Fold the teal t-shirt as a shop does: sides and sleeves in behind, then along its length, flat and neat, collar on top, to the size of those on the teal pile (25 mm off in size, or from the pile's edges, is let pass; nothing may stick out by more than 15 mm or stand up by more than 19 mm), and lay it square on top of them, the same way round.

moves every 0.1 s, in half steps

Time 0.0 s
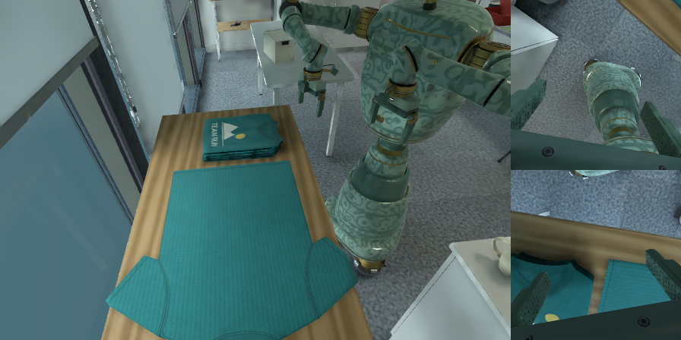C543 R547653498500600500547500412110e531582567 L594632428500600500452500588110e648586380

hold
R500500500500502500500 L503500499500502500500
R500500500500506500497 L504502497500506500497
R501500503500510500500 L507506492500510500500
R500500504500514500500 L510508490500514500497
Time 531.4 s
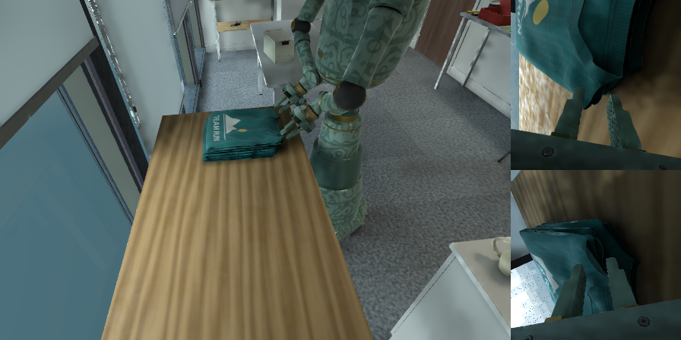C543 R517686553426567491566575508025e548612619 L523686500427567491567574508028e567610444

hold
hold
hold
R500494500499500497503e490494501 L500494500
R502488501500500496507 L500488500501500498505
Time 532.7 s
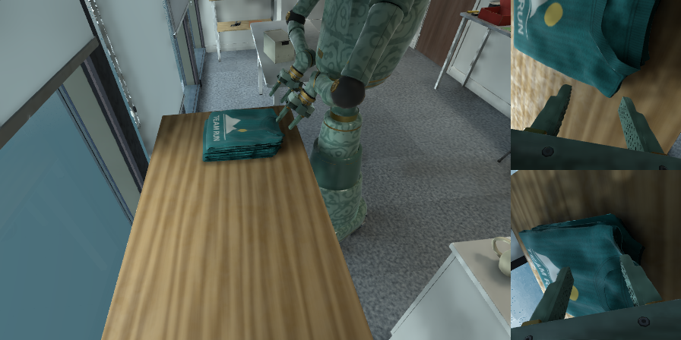C543 R515670554442581493581558510055e541605626 L521670500442581493581558509056e562602435

R478448499503500479500 L478448495503500479500
R472450501503500479509e463472505 L475450495503500479509
R469452499503500479500e461468501 L469452494503498479500
R464452498503500479508 L464454494503498479509
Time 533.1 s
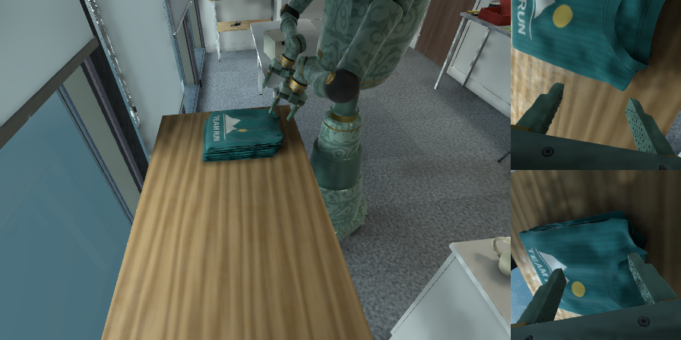C543 R510660554454588494588547510073e534599628 L517660499454588495588547510073e556596432

R461454496504500477500 L460454494501500478500
R458456497504500477509 L456456492501500478508
R452458496503500479500 L452458492504500477500
R447460496503500479508 L449460490504500477508
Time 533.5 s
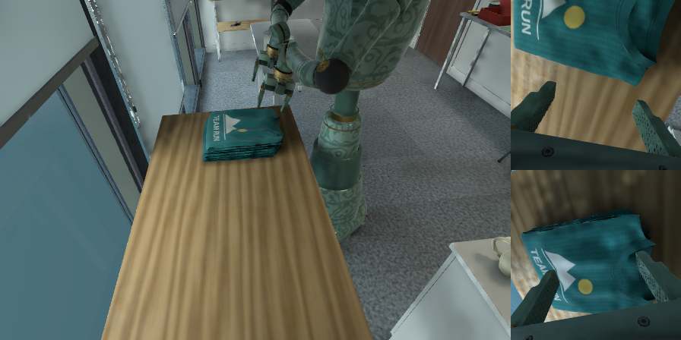C543 R500650553470595496595530511090e526592626 L507650497470595497595530511090e548588431

R446460495503500479500 L446460490503500479500
R444462494503500479506 L445462492502498480507
R446466495504500481500 L447466493502500480500
R450472495503500483504 L449472492503500483504
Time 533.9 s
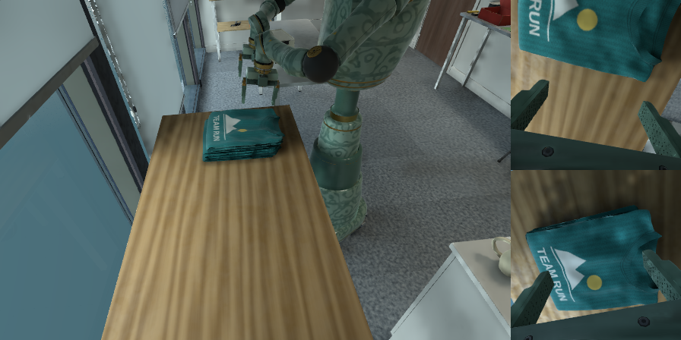C543 R490643552484599498598516512104e518585621 L497643496484599498598517512105e540580434

R457478495502500488500 L456476492502500488500
R463480496500500491500 L465482492501500489500
R474486497501500494500 L475486495
R483492497500500496500 L483492497500500496500
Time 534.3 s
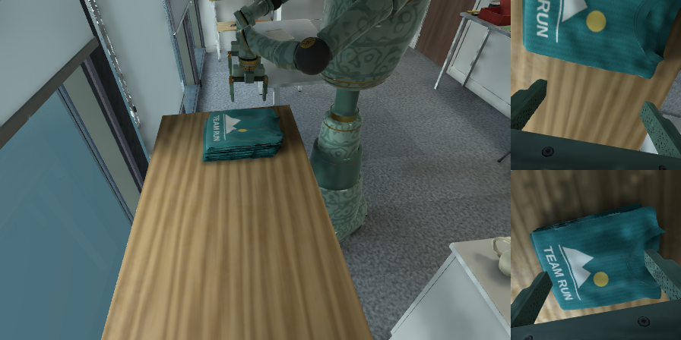C543 R481638551494600499599506512108e514581617 L487638494494600499599506511109e536577437

R491496500 L491494500
hold
R502498501500500500500
hold
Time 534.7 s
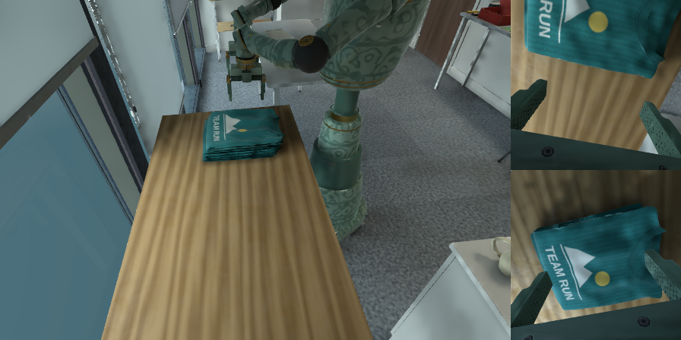C543 R479637551495600499599505512108e514580616 L486637494495600500599505511109e535576438

hold
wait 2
R500502500 L501502498
R500512500e496508500 L501512498e498508499
R500526500e493518501 L500526500e495520497
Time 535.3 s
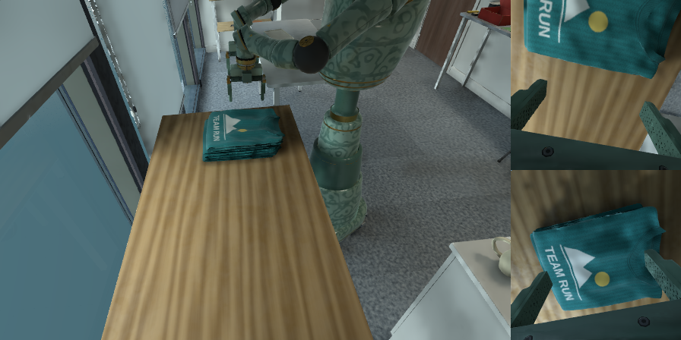C543 R479638551495600499599505512108e514581616 L486638494495600500599505511109e535577438

R502538501e492530502 L500538500e495534497
R502548501e495538502 L500548500e497542498
R500554500e496540500 L502554501e497544501
R500550500e496538500 L502548501e496542500
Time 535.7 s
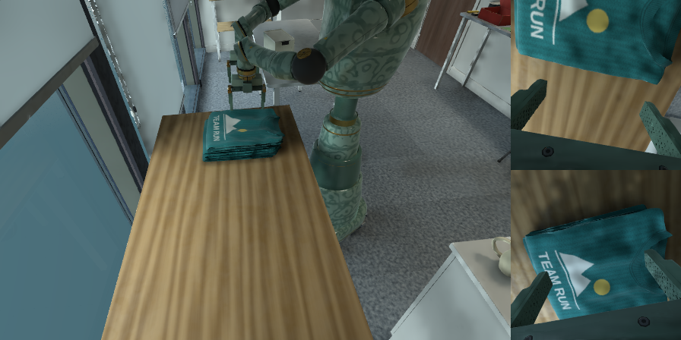C543 R479649551495600499599505512108e512588616 L486649494495600500599505511109e534585438

R502542501e495538502 L500542500e497540498
R502540501e495538502 L500540500e495540497
R502542501e493538501 L500542500e495540497
R500542500e493538501 L500542500e495540497
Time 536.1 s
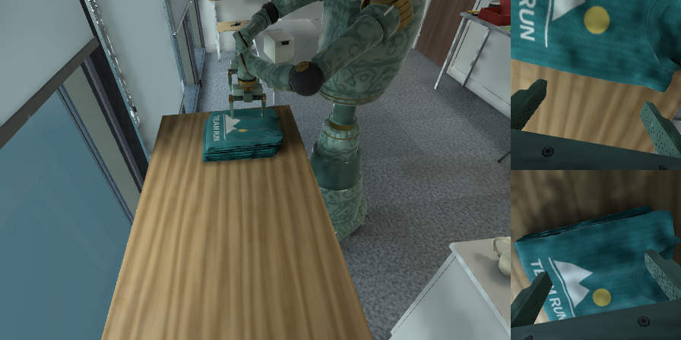C543 R479658551495600499599505512108e511596617 L486658494495600499599505511109e533594437

R500540500e493538501 L501540498e495540497
R500538500e493538501 L503538499e495540497
R502540501e493538501 L502540501e495540497
R502538501e493538501 L500540500e493538496
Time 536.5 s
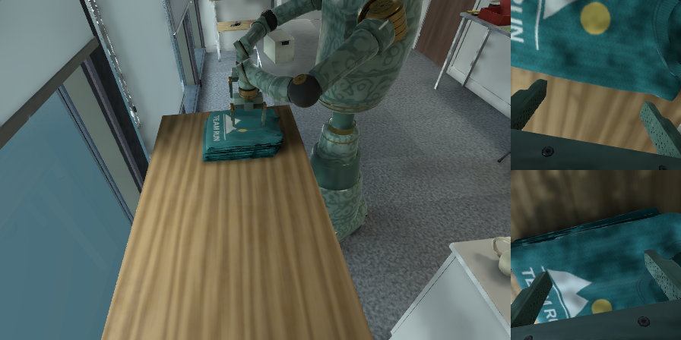C543 R479667551495600499599505512108e510605617 L486667494495600500599505511109e532602436

R502538501e490536501 L500538500e493538496
R501536498e490534501 L500536500e491538495
R501530498e487530502 L502528501e490532492
R500516500e489516503 L502516501e492518493
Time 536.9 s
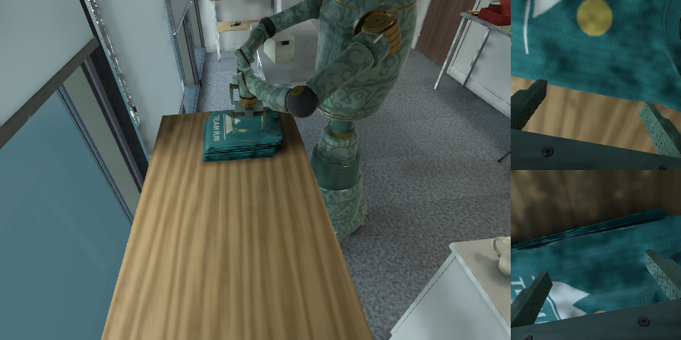C543 R479674551495600499599505512108e508612618 L486674494495600499599505511109e531610435

hold
L500498500
hold
hold
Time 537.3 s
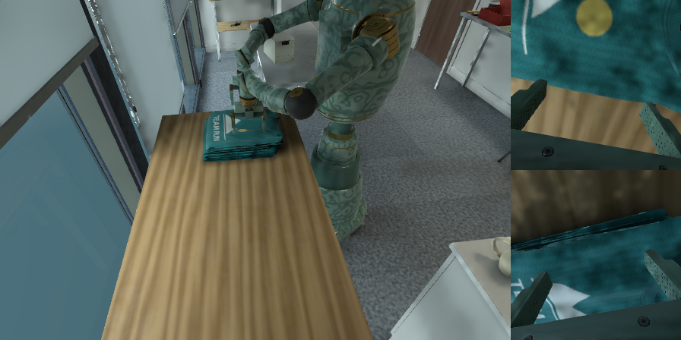C543 R479675551495600499599505512108e507612618 L486675494495600500599505511109e530611435

hold
R495500497 L495502502
R490500494502500501497 L488502505500500500496
R479502488 L477502508
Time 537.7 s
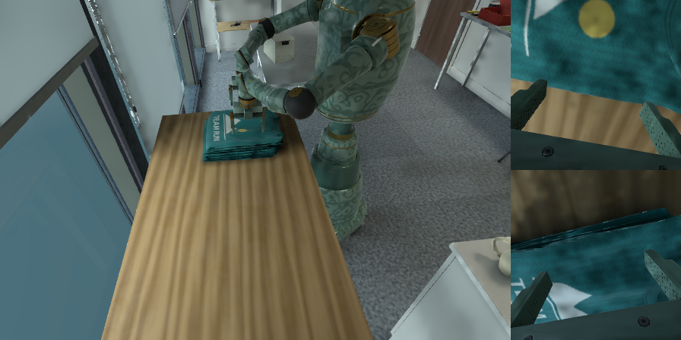C543 R479675550495600499599505512108e507612617 L485675494495600499599505511109e530611436

R470502481500500500493 L468502512499500502493
R464502478 L463502514
R463502477499500502496 L460502514499500502496
R462504479 L457502515
